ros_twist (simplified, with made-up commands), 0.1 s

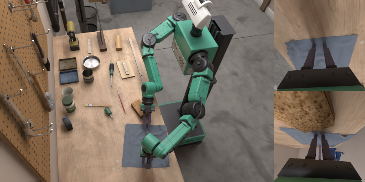R 402 340 896, 17 68 -71, -97 24 0, 14. L 451 534 893, 0 0 -100, 97 -24 0, 25. Camera 648 963 2134, -16 -57 -80, -97 23 3

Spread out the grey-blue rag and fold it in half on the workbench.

right_twist: {linear: {x: 0.006, y: 0.007, z: -0.001}, angular: {x: 0.09, y: -0.03, z: 0.10}}
right_gripper: {position: 0.008}
left_twist: {linear: {x: 0.000, y: 0.000, z: 0.000}, angular: {x: 0.01, y: -0.01, z: 0.14}}
left_gripper: {position: 0.015}
